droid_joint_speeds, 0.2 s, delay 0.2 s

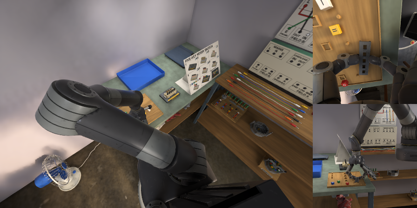R joints -66 49 -52 131 57 47 121, 431 123 16, -4 -1 -100, -99 -12 4, 19, tips 0 -23 159, 30 124 157, 0 19 161, -30 125 157. Torso joints 770. Camera 20 134 830, 54 -18 -82, -31 -95 0

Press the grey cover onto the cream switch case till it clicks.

[-0.02, -0.09, -0.11, 0.02, -0.15, 0.05, 0.02, 0.98, 0.000, 0.013, 0.000, 0.000, -0.020, 0.015, 0.000, -0.009, 0.001, 0.000, -0.015, 0.010, 0.000]
